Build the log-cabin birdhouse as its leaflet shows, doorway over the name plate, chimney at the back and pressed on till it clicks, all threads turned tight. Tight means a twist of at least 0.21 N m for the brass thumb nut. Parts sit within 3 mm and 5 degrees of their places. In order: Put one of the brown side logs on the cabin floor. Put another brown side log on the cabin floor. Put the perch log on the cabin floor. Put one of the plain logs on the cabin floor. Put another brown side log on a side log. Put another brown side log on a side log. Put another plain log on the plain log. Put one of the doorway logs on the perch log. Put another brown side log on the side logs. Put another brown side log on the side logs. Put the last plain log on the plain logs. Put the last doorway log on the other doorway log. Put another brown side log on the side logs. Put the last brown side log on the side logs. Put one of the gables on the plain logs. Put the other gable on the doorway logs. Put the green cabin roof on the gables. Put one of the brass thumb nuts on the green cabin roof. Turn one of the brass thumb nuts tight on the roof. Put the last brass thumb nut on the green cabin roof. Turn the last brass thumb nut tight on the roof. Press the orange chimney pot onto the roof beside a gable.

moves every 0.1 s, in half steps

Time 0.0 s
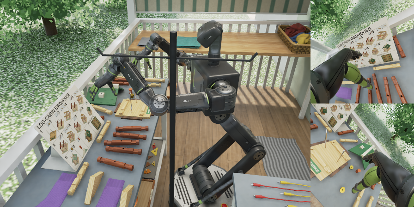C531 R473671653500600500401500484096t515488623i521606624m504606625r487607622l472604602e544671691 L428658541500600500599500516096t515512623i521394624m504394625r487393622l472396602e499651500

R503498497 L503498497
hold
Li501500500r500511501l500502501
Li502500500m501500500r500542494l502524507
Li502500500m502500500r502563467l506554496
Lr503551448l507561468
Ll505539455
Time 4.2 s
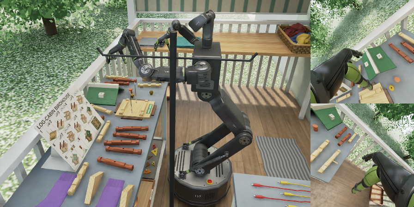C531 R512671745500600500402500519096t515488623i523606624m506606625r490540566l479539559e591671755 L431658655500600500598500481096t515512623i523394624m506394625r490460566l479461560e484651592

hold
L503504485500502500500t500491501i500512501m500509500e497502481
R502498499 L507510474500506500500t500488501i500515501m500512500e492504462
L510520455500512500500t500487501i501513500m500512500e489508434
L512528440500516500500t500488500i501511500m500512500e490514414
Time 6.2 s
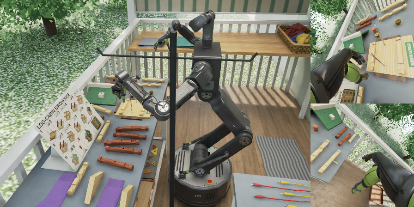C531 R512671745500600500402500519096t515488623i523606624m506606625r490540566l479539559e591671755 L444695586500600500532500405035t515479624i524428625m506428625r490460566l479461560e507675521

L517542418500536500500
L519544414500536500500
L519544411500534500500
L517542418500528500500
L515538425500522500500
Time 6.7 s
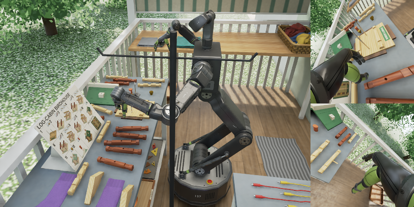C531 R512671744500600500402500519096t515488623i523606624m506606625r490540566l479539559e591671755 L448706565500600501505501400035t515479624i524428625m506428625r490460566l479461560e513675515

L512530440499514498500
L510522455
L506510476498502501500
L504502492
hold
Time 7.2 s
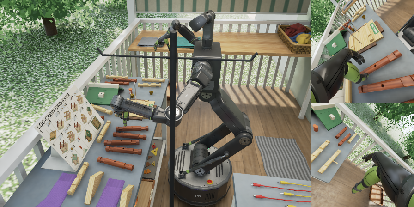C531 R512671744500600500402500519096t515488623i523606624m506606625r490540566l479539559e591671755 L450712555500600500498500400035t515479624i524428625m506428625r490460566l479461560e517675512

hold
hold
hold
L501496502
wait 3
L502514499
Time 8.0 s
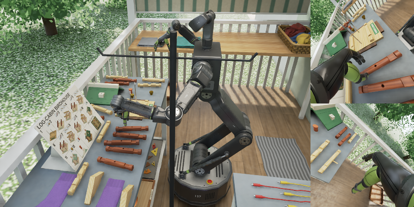C531 R512671744500600500402500519096t515488623i523606624m506606625r490540566l479539559e591671755 L450711555500600500498500400035t515479624i524428625m506428625r490460566l479461560e517675513

L500532497
L500544497
L500544497
L502536499500502500500
L503524500
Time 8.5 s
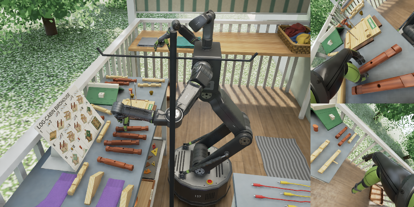C531 R512671744500600500402500519096t515488623i523606624m506606625r490540566l479539559e591671755 L450722555500600500498500400035t515479624i524428625m506428625r490460566l479461560e517679514

L503512500500500500500
hold
L502498499
hold
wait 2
Lt500489500i500510500m500511500
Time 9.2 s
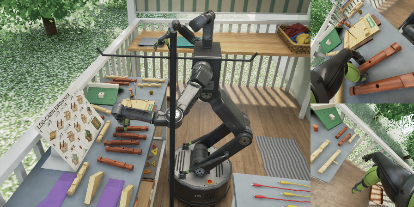C531 R512671744500600500402500519096t515488623i523606624m506606625r490540566l479539559e591671755 L450724555500600500498500400035t515478624i524428625m506428625r490460566l479461560e518679514

Lt501490498i500504499m500504499r500500499l500500499
Lt500496500i500503500m500503500r499500500l501500500
Lt500499500i500501500m500501500
Lt501483495i499511498m500510497r500499499l500500499
Lt503467486i498518494m500517493r500500497l500500497
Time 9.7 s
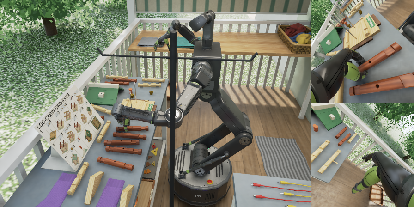C531 R512671744500600500402500519096t515488623i523606624m506606625r490540566l479539559e591671755 L450724555500600500498500400019t515470624i524435625m506435625r490460565l479461559e518679514

Lt505461480i497521492m499520491
Lt505462481m499519491r500500497l501499497
Lt505462481i497521492m499520491r500500497
Ll501499498
L500490500t504464482i497520492r500500497l500500498
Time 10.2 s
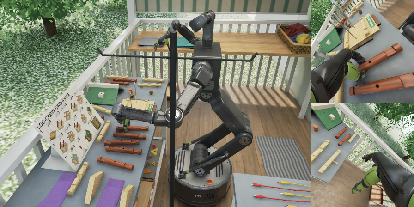C531 R512671744500600500402500519096t515488623i523606624m506606625r490540566l479539559e591671755 L450723555500600500498500400017t515469623i525436625m507436625r490460561l479460555e518679514

L500478500t504467485i496518494m498518492l500500498
L501460502t504470487i496516494m498516493r500499497l500500498
L503440503t504472488i497515495m498515494l500499498e494476492
L501426517500502500500t503473489i498515495m499514494r500499498e486474499
L498420541500504500500t503474490m500513495r500499498l500499499e473480512
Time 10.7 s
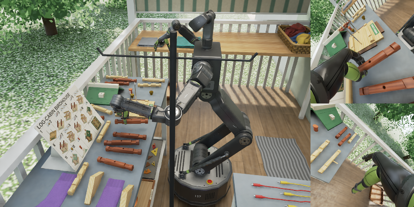C531 R512671744500600500402500519096t515488623i523606624m506606625r490540566l479539559e591671755 L450709558500600500497500400018t516469624i523436625m506436625r490459557l478459552e516675513

L496420561502506499500t502475490i499514495l500499499
L497422571500508500500m500512495r500499499
L498424575500510500500t502476491r500498499
L498426575500510500500
L498426575500510500500t503475490m499513494
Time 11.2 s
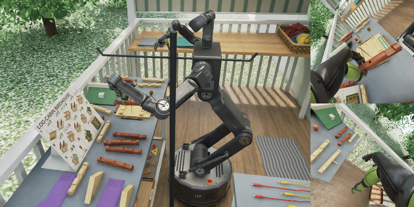C531 R512671744500600500402500519096t515488623i523606624m506606625r490540566l479539559e591671755 L448686580500600500487500401018t516469624i524436625m507436625r490457556l478458551e501670525

L496426576500510500500
L498434575502508499500
L498442572502506499500t503472489i497515495m499514494
L499462561501504502500
L499492545t503471488
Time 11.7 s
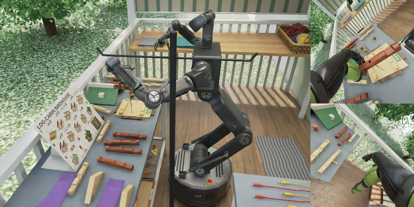C531 R512671745500600500402500519096t515488623i523606624m506606625r490540566l479539559e591671755 L447674597500600500482500402018t516469624i523436625m506436625r490457556l478458551e492665537

L499508524500502500500
L501506507
hold
hold
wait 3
L502498496
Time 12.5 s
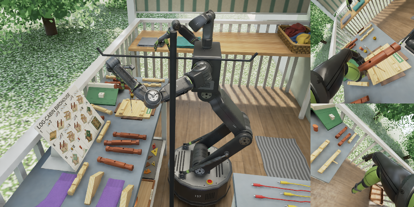C531 R512671745500600500402500519096t515488623i523606624m506606625r490540566l479539559e591671755 L447676599500600500481500402018t516469624i523436625m506436625r490457556l478458551e491665539

hold
L502498496
hold
hold
L502502499499502498500
L500508497495504497500
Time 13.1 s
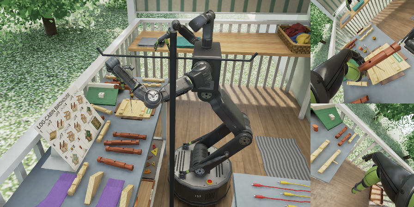C531 R512671745500600500402500519096t515488623i523606624m506606625r490540566l479539559e591671755 L447677599501600499480500402018t516469624i523436625m506436625r490457556l478458551e491665539

L500514497
L502518499
L503520497
L503518497
L502510499
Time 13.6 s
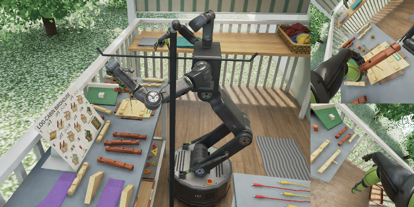C531 R512671745500600500402500519096t515488623i523606624m506606625r490540566l479539559e591671755 L447682599502600498479498402018t516469624i523436625m506436625r490457556l478458551e491667539

hold
hold
hold
L503512497500502503500
L503528497501502504500t502472488
L503542497
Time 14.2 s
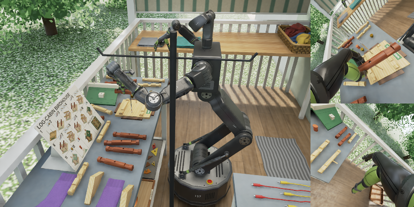C531 R512671745500600500402500519096t515488623i523606624m506606625r490540566l479539559e591671755 L447685599500600498479498402018t516469624i523436625m506436625r490457556l478458551e493670539

L502548499
L502556499e511520491
L502562499
L502564499
L502564499
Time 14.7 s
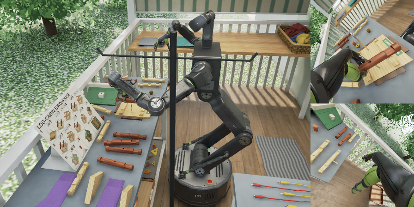C531 R512671745500600500402500519096t515488623i523606624m506606625r490540566l479539559e591671755 L447703599500600498479498402018t515469623i523436625m506436625r490457556l478458551e497678536

L502560499
L503556497
L503548497
L502540499
L502528499
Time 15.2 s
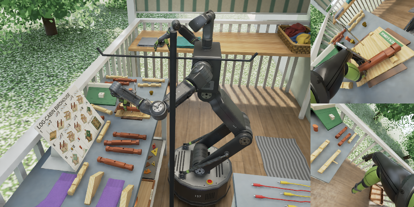C531 R512671745500600500402500519096t515488623i523606624m506606625r490540566l479539559e591671755 L447716599500600498479498402018t515469623i523436625m506436625r490457556l478458551e499683537

L502520499
L502512499499500498500
L500506500499502496500
L500502500
hold
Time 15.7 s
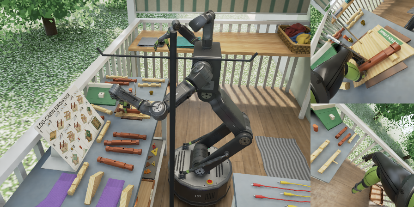C531 R512671745500600500402500519096t515488623i523606624m506606625r490540566l479539559e591671755 L447720599502600498478498402018t516469624i523436625m506436625r490457556l478458551e499683538

hold
Rt500511501i500485501m500488500 L502502499t501485495i499508497m500507497
Lt500500501i500501500m500501500
Rt500514501i501487500m500488500 Lt500502500i500498500m500498500
Rt500512500i501489500m500488500 Lt500503499i500495500m500495500
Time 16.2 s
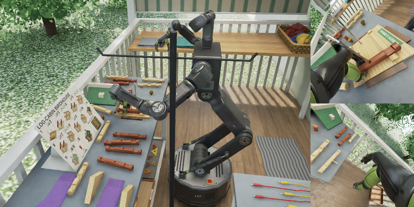C531 R512671745500600500402500519075t515501624i524589625m506593625r490540566l479539559e591671755 L447720599502600498478498402022t516472624i523435625m506435625r490457556l478458551e499684538

Rt500512500i500488500m500488500 Lt500506499i500492500m500492500r500501502l500501501
Rt500512500i500488500m500488500 Lt500507500r500504503l500500503
Rt500511500i500489500m500488500 Lr500501505l500501503
Rt500510500i500495500m500490500 Lt500502501r500501504l501502506
Rt500502500i500496500m500495500 Lr499499505
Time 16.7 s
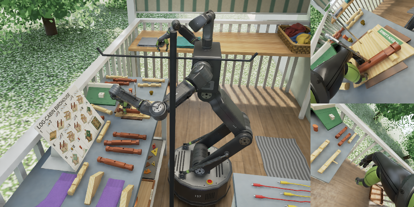C531 R512671745500600500402500519040t515518624i524574626m506574625r490540566l479539559e591671755 L447720599502600498478498402036t515479624i523427625m506428625r490459561l478460556e499684538

Rt500503500i500499500m500497500 Lr500501505l500500503
Ri500498500 Ll500500502
Rt501512498i499494499m500493498r500500498l500500499 Lm500500501r500500502
Rt500505499i500498499m500497499r500500499l501500500 Lr500500501
Rt500499500i500502500m500501500
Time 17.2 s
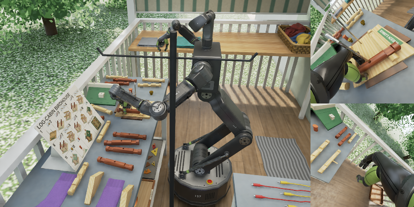C531 R512671745500600500402500519028t516526623i523569625m506569624r490540565l479539559e591671756 L447720599502600498478498402036t515479624i523427625m506428626r490460566l478461559e499684538

R500502497497502500500r500500501l500500501 L500492497
R496510498490506498500 L500478497
R489518499483510496500t500499500 L499464496500496500500
R483524499478514495500 L498452491500492500500
R478530495475518495500 L492454481500484500500
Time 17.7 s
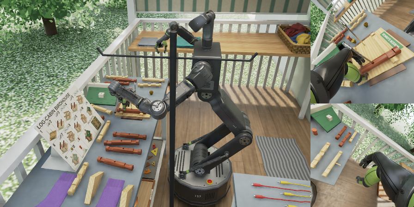C531 R509676744503599486404506527036t515521624i524572625m506572625r490540566l478539560e591671755 L446712598502600498482498402036t515479624i523427625m506428626r490460566l478461559e498681537

R475536492472520492500 L480468467500474500500
R471538488473518489500 L474484459500466500500
R467540483473518489500 L474494459501464502500
R465540477473518489500 L478498461501464502500
R463540474473520486500e476468509 L480498464500464500500
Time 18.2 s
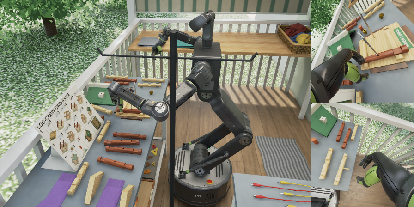C531 R499688738509591459411526538036t515521624i524573625m506572625r490540566l478539560e589666757 L439709588502600499515498401036t515479624i523427625m506428626r490460566l478461559e501679530

R461542473473520483500e459496503 L481498469500464500500
R455544468475520482500e437538493 L481500469501464502500
R448544457476518481500 L481500469501464502500
R446542448479516478500 L481500469500464503500
R445540441484518474500 L483500470500464503500
